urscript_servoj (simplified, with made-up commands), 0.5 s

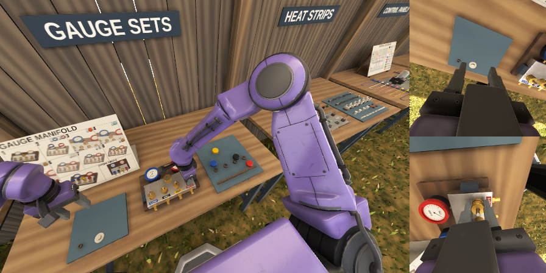R joints 134 6 33 113 -35 -44 153, 422 -75 65, 0 0 -100, -99 -15 0, 27. L joints 127 72 51 121 67 99 -155, 427 306 143, 0 0 -100, 19 -98 0, 50. Torso joints 784. Base. Camera 124 -31 643, 64 -28 -72, -40 -92 0
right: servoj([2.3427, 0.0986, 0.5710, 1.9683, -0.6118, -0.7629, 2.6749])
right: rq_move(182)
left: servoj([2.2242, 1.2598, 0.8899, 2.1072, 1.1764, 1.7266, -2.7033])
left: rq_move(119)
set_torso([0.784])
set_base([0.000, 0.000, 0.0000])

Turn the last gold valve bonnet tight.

right: servoj([2.3393, 0.1033, 0.5760, 1.9683, -0.6221, -0.7682, 2.6509])
right: rq_move(142)
left: servoj([2.2246, 1.2609, 0.8898, 2.1081, 1.1760, 1.7266, -2.7032])
set_base([0.000, 0.000, -0.0002])
